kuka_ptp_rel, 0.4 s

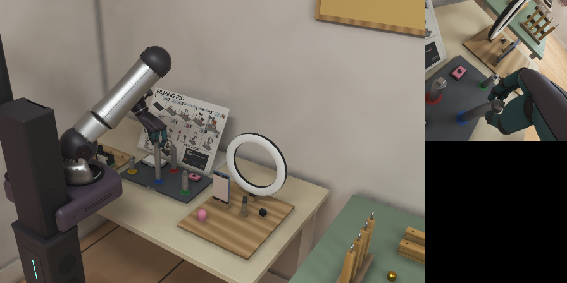R joints 23 50 61 109 106 -87 -27, 467 49 936, 0 1 -100, 15 -99 -1, 17, tips 15 30 124, 24 60 126, 6 63 126, -9 41 58, -21 41 52. Torso joints 704. Base. Camera -679 -1016 1781, 72 50 -47, 58 -81 2

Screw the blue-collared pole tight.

PTP_REL {A1 -1.47, A2 4.52, A3 -3.87, A4 -13.76, A5 19.50, A6 -6.96, A7 24.73}
GRIP(2.2)
SET_index({index_x -0.6, index_y -0.8, index_z -0.9})
SET_ring({ring_x -0.9, ring_y 0.7, ring_z -0.7})
SET_little({little_x -0.3, little_y 0.9, little_z -1.0})
